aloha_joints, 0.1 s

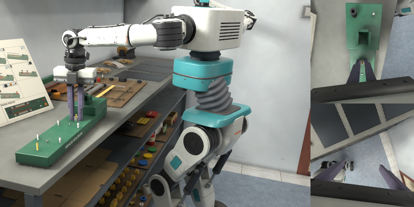R joints 107 81 -85 113 -78 109 -138, 359 -400 198, 0 0 -100, -13 -99 0, 128. L joints 86 129 -93 110 90 -83 -70, 145 611 48, 0 0 -100, -78 -63 0, 16. Torso joints 329. Base. Camera -695 1215 428, 61 -73 -30, -76 -65 5
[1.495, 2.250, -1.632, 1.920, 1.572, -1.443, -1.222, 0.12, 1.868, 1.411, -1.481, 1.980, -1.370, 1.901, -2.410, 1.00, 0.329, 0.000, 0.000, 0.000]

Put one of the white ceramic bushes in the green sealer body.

[1.496, 2.250, -1.632, 1.920, 1.572, -1.443, -1.222, 0.20, 1.868, 1.410, -1.481, 1.980, -1.370, 1.901, -2.410, 1.00, 0.329, 0.000, 0.000, 0.000]
